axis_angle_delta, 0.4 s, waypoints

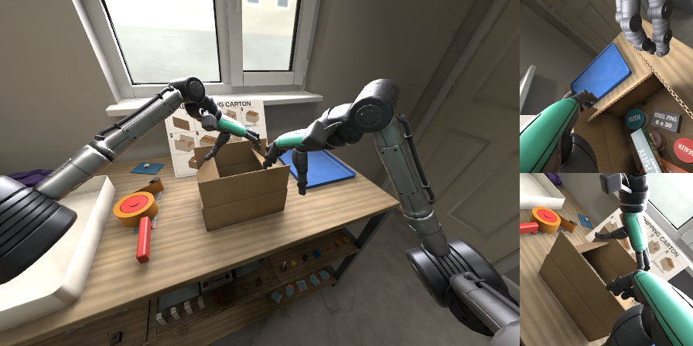R 478 -150 221, 7 5 -100, 86 51 8, 96, tips 15 -9 124, 21 103 125, 4 103 125, -13 104 122, -28 102 104. L 648 -49 186, 15 4 -99, -27 96 0, 96, tips 15 36 108, 21 -129 108, 5 -129 109, -12 -130 106, -30 -124 84. Base. Head -12 26. Camera 177 -20 468, 78 -19 -60, -21 -98 4

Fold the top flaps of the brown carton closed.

right position: -2.2 1.2 -1.5; rotation: -0.13 0.16 -0.98 7.6; thumb: 0.0 0.1 0.0; index: 0.0 0.0 0.0; middle: 0.0 0.0 0.0; ring: 0.0 -0.1 0.0; little: 0.0 0.0 0.0
left position: 0.8 -0.7 -4.9; rotation: 0.06 -0.97 -0.22 0.8; thumb: 0.0 0.0 0.0; index: 0.0 0.0 0.0; middle: 0.0 0.0 0.0; ring: 0.0 0.0 0.0; little: 0.0 0.0 0.0
base: 0.0 0.0 0.0
